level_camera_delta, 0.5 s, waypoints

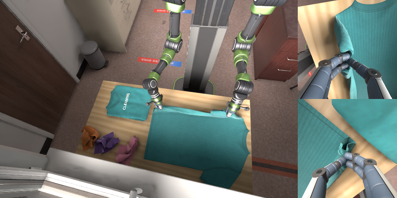R -65 1167 519, 0 100 0, -54 0 84, 0, tips 0 -10 145, 12 1 145, -12 2 147. L 401 1099 417, 0 100 0, -43 0 -90, 0, tips 0 7 145, 12 -2 146, -12 -3 146. Base. Camera 2022, -10 89 44, 99 11 0

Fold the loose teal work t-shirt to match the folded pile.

R495511479500500500500t500530481i500480487m500475485 L487525445500500500500t500471481i500524485m500523486 B500500500
